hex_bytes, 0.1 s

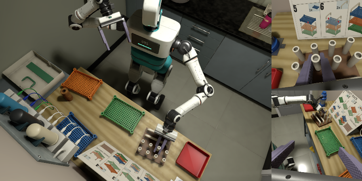R -92 738 705, 34 71 -62, -88 0 -48, 128. L 149 1080 149, -31 71 -63, -90 0 44, 19. Base. Camera 1163, 1 88 47, 100 -1 0

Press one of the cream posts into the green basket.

8008008008008008000008A484975D800800800FFF800800800
